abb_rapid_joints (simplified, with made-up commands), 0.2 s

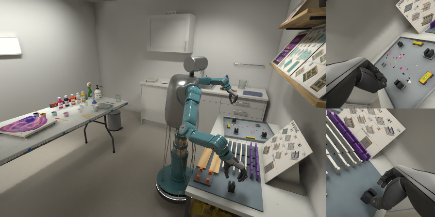R joints -13 49 69 71 64 -84 -48, 232 -732 95, 0 0 -100, 99 -16 0, 42, tips 15 18 124, 21 75 125, 4 76 125. L joints 82 50 -72 120 58 -77 51, 483 159 212, 0 0 -100, -95 32 0, 0, tips 14 -42 123, 21 -50 125, 4 -49 124. Torso joints 355. Base. Camera -107 -1458 738, -5 93 -36, 100 6 3
T_ROB_R: MoveAbsJ [-12.9,49.2,68.6,70.9,63.6,-84.5,-47.8], v10, fine, tool0;
T_ROB_R: g_MoveTo 42.3;
T_ROB_R: Set_thumb [14.6,18.0,124.2];
T_ROB_R: Set_index [21.4,75.1,125.4];
T_ROB_R: Set_middle [4.2,75.5,125.2];
T_ROB_L: MoveAbsJ [82.4,49.5,-72.3,120.5,58.2,-77.1,51.4], v10, fine, tool0;
T_ROB_L: g_MoveTo 0.0;
T_ROB_L: Set_thumb [14.5,-42.2,123.5];
T_ROB_L: Set_index [21.0,-50.1,125.4];
T_ROB_L: Set_middle [4.3,-48.6,124.1];
Set_torso [355.3];
Set_base [0.0,0.0,0.0];

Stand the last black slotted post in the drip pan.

T_ROB_R: MoveAbsJ [-12.3,48.0,67.9,70.1,63.2,-82.6,-48.7], v30, fine, tool0;
T_ROB_R: g_MoveTo 42.5;
T_ROB_R: Set_thumb [14.8,17.6,124.2];
T_ROB_L: Set_thumb [16.1,-53.2,119.2];
T_ROB_L: Set_index [20.1,-41.1,121.4];
T_ROB_L: Set_middle [4.5,-46.1,122.9];
Set_base [-0.2,0.0,0.0];
